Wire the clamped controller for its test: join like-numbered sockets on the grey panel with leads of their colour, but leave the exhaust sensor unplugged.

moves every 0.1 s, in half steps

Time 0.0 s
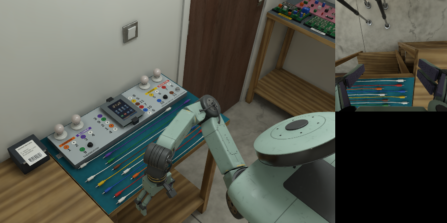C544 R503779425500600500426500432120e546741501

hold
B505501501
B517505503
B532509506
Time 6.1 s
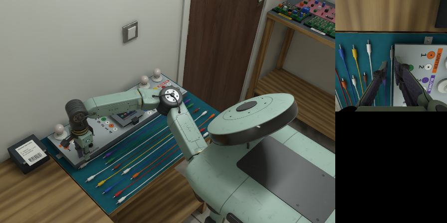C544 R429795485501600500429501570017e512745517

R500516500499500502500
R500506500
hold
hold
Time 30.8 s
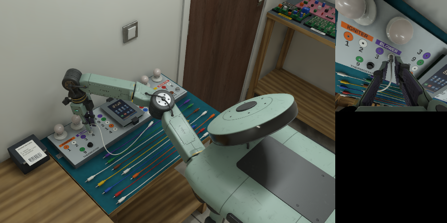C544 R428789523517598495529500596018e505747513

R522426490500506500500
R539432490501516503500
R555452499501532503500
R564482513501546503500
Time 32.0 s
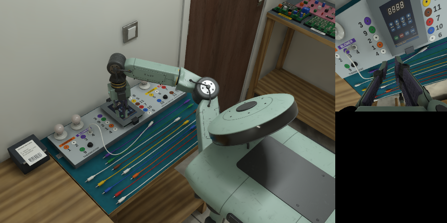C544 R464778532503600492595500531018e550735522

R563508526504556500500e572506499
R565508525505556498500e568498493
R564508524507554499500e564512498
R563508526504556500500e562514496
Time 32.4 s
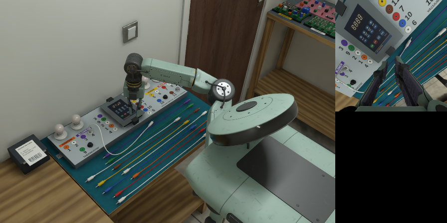C544 R476780536500600495600500494018e565737521

R561514525504554500500e559502488
R561524525505552498500
R550540521503544497500
R533558514502530496500
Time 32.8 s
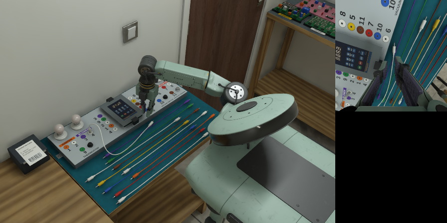C544 R491785542499600499588500453018e577738518

R520562508501518498500
R509548504
R502526501
R500512500
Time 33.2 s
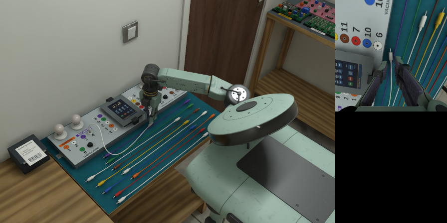C544 R493796543500600500584500446018e580741519

hold
R500500500
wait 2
R500510500500496500500
R498524499500494500500
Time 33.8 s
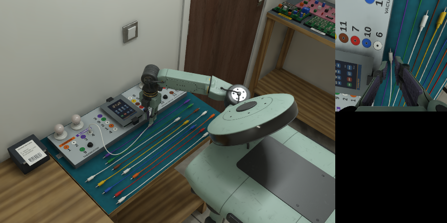C544 R493797543500600500585500447018e580741519

R499534497500492500500
R499536497500490500500
R501528498
R500520500
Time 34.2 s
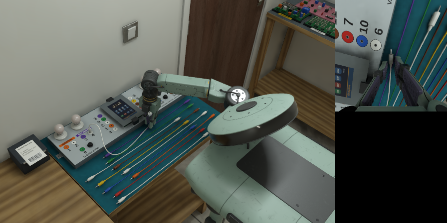C544 R493804543500600500588500452018e580745520

R500514500
R500510500500500500492
hold
hold
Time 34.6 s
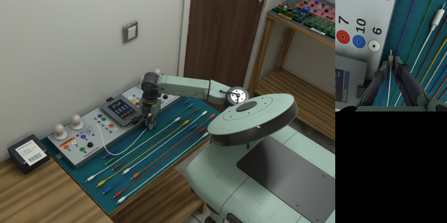C544 R493806543500600500588500452012e581746521

hold
R500498500
R500484500
R498464499500498500500
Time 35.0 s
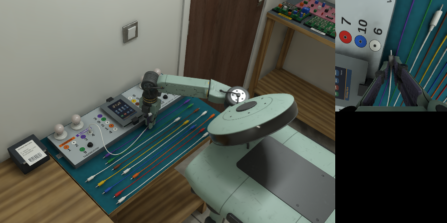C544 R493804543500600500588500452012e581745520

R500442496499490502500
R499428491495482502500
R499436487492468503500
R498454480488456502500
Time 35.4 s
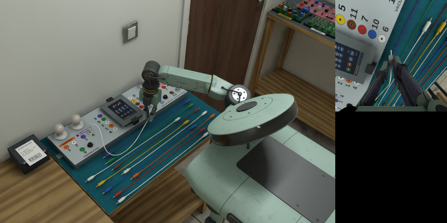C544 R493790541498600496595500469012e580741519

R497476477486450503500
R497486477484446502500
R497492475485444500500e480528518
R496492474486444498500
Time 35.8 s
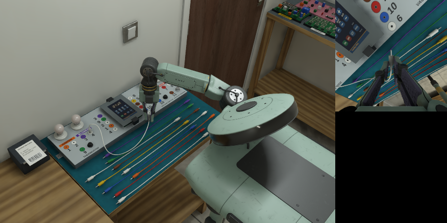C544 R492787535502599484600500509012e577745522

R496494474484442498500
R497494477484444496500e468488504
R494494478485444494500e462484504
R491496479488446493500e458480502
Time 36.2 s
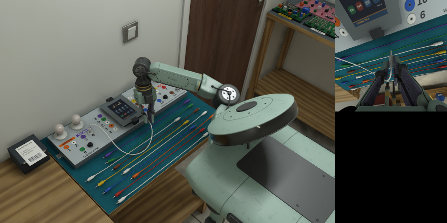C544 R491785530513596476587500549012e570745524

R488506486488452493500e459480500
R484514496492460492500
R481526505495474496500
R478534512497484497500
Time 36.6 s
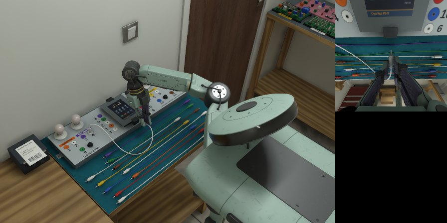C544 R487790530524594476572500570012e561744525

R483528515
R487518510
R495508507
hold
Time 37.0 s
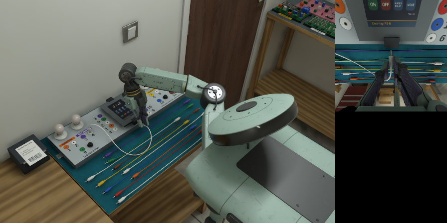C544 R485793532525594476570499571012e557747526

R500500500
hold
R500500500
hold
R497500503
R490500509501500503500
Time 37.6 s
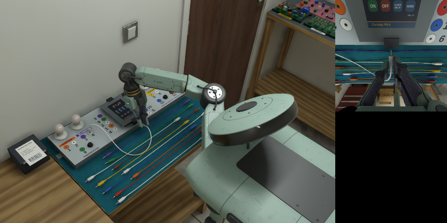C544 R485793532525594476570500571012e557747526

R488496512504500506500
R492490510508500508500
R492486508512500512500
R490486509514500514497
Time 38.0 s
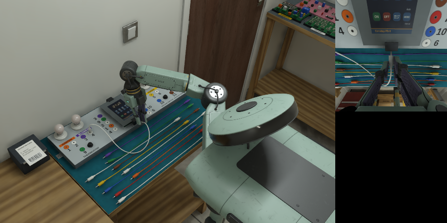C544 R483791534518597482570500571012e558746526

R489488511514500514507
R489490511514500514500
R489492511514500514500
R490494509512500512500
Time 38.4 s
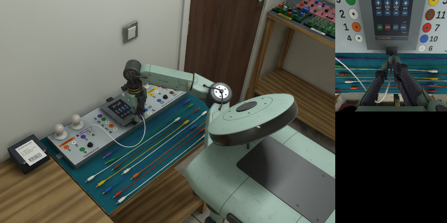C544 R480789536508599492570500571012e562744525

R492496508509500510500
R495498507508500508500
R497490503505500504490
R500474500
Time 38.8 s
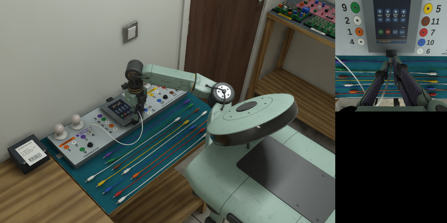C544 R480788537504600497570500571011e565744524

R496450498
R491424496498500499500
R464426487497500497500
R428454476494500493500
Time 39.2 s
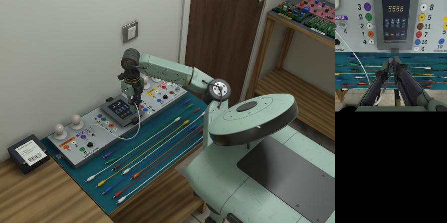C544 R474773536505600495570500571011e559737522

R405492469492500492500
R405520467494500493500
R426542474497500497500
R459562485498500499500
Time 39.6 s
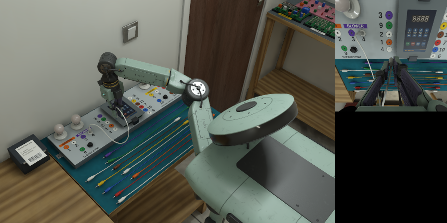C544 R456778529510599491570500571011e538738522

R483562495
R494548498
R500526500500500500500
R500512500
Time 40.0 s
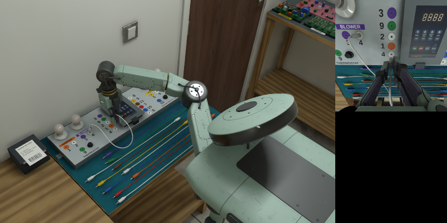C544 R455787529510599490570500571011e537742524

R500504500
hold
hold
hold
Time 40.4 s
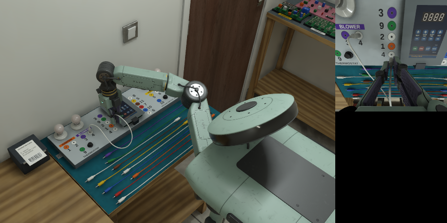C544 R455787529510599490570500571011e537743524

hold
hold
hold
hold
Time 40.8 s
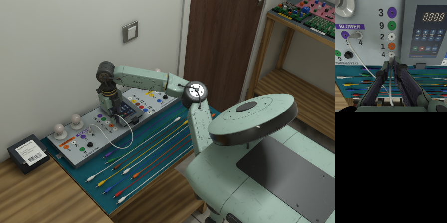C544 R455787529510599490570500571011e537743524

hold
hold
hold
R502508501
R501518503502500501500
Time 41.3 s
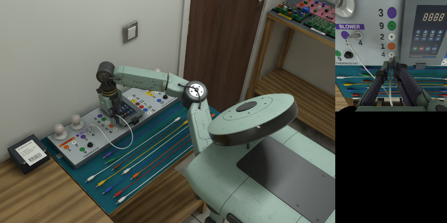C544 R455788529510599490570500571011e538743524

R501520503
R500518500
R500514500
R500510500
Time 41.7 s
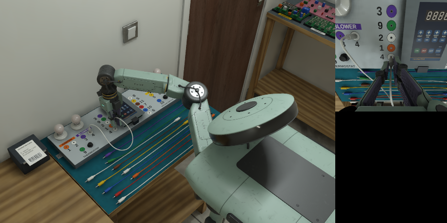C544 R455792529510599491570500571011e538744525

R500510500
R500510500
hold
hold
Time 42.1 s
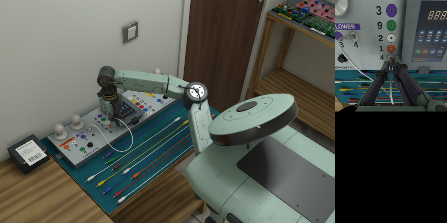C544 R455793529509599491570500571011e538745525

hold
hold
R502512501
R502520501
R500530500500500500500
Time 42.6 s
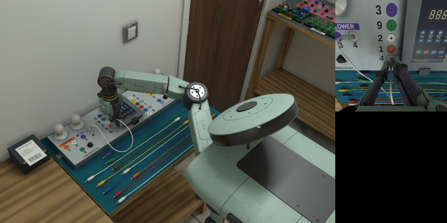C544 R455794529509599491570500571011e539746525

R500534500
R500534500
R500522500
R500510500
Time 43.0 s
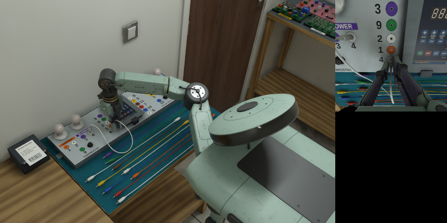C544 R455796529508599492570500571011e539746525

R500500500
R500496500
R500494500
hold
hold
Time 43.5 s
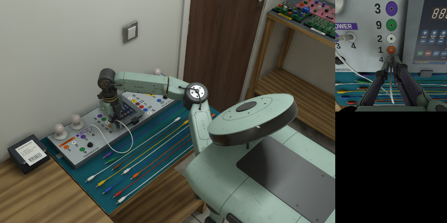C544 R455796529509599491570500571011e539746525

R500494500500500500510
R500494500500500500507
hold
hold
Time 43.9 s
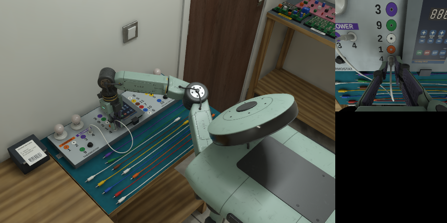C544 R455795529509599491570500571018e539746525

R500492500
R500474500
R503454497
R508436492
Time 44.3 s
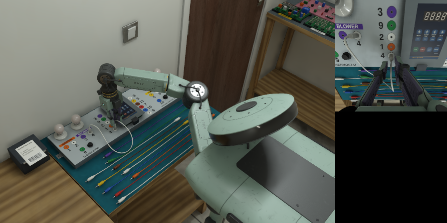C544 R456788529509599491570500571018e539743524

R511428483500496500500
R514428471500486500500
R507448462502470501500
R493482458503456503500
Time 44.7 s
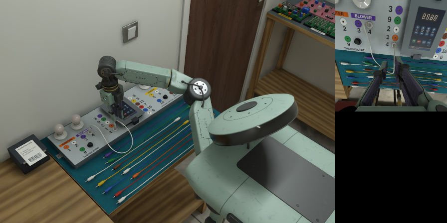C544 R458776524509599493562500579018e539737521

R483504456501448503500
R483510458501446503500
R483510456500444504500
R482510456500446504500
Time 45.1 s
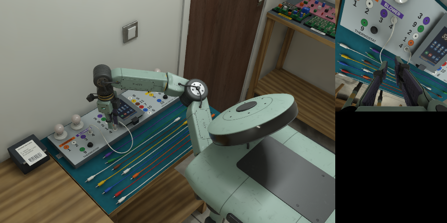C544 R454777513508600498521500598018e536738522

R480510459500446504500
R480510459500446504500
R483510458498446504500
R483510458498446504500
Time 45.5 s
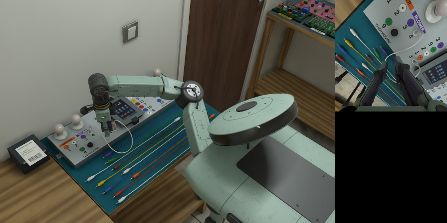C544 R450779504505600501480500598018e532741522

R481510457498446504500
R480508459498446506500
R480516459496446505500
R481528462497450503500
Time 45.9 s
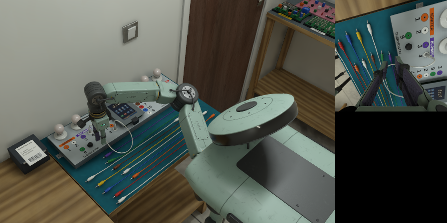C544 R446781496502600501447500585018e527745522

R485544468499460502500e489510500
R490558478499472502500e501506503
R496558488499484502500
R498546495
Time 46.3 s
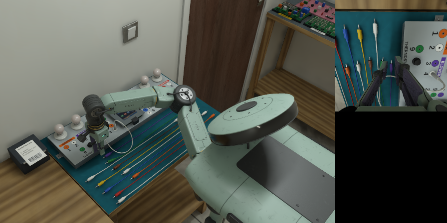C544 R444794491500600501429500570018e526748523

R500528500
R500510500
R500502500
hold
hold
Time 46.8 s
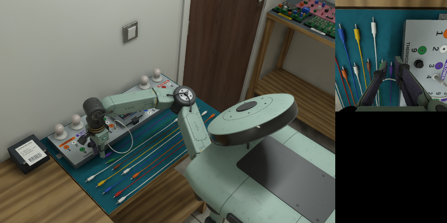C544 R443796491500600501429500570018e526750524

R503512503
R506526507
R508536508
R510538508
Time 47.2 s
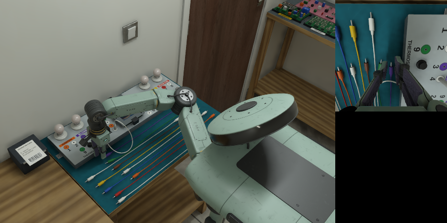C544 R444801492500600501429500570018e527753525

R515530515
R522522524
R526510526
R526502526
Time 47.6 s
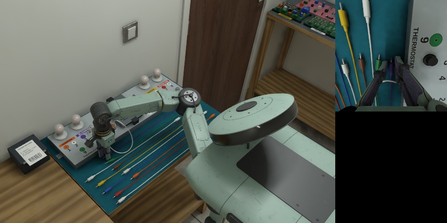C544 R449806496500600501429500570018e533755527

R520500519
R512502512498500499492
hold
hold
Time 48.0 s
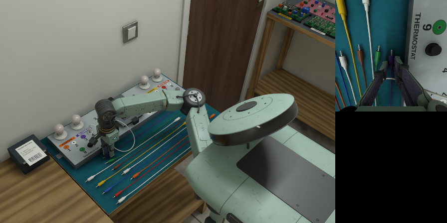C544 R452806499500600500429500570012e537756528

R500500500
R500498500
R500486500
R500468500500502500500
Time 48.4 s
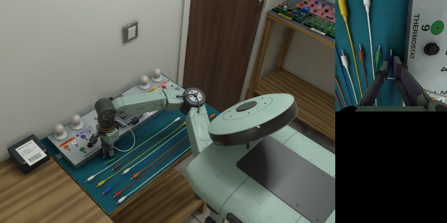C544 R452804499500600500429500571011e537756528

R498448495503508499500
R494436489503516497500
R491440481504526495500
R487456473505538493500
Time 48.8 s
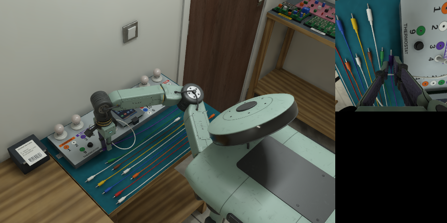C544 R451793497502600502438500578011e534747525

R483478467506546492500
R482490464505552489500
R482498464505552489500
R482500464505552489500
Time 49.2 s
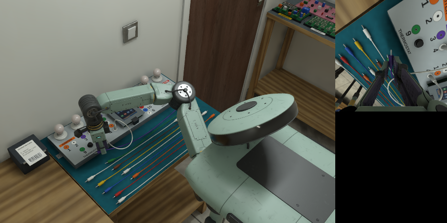C544 R447790489512599503475500597011e524740519

R482502464503552488500
R480502464500554489500
R478502465500554489500
R480500466498552488500
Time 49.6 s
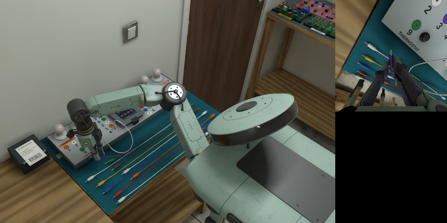C544 R442790481521598497515500599011e515737514

R480502464496554488500
R482502466496552490500
R478504469495552491500
R477508473495550491500
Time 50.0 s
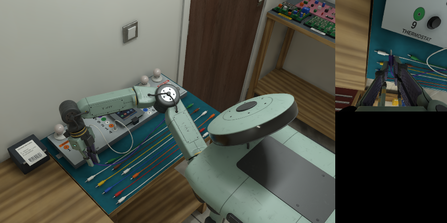C544 R438791474525596485551500586011e509737510

R475516481495544491500
R473522491496534494500
R472530504497522497500
R476532512498512499500
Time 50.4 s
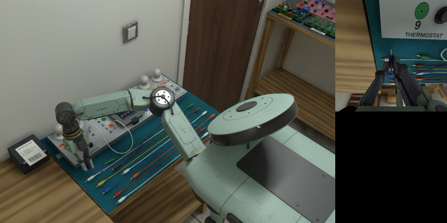C544 R432796473525594477569500572011e505740509

R484526513
R489518511
hold
hold
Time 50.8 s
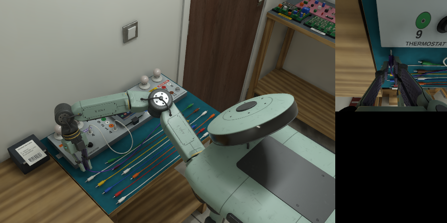C544 R430799474524594476570500572011e503742510

R500500500
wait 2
R495500507
R489498511503502503500
R489494511508502508500
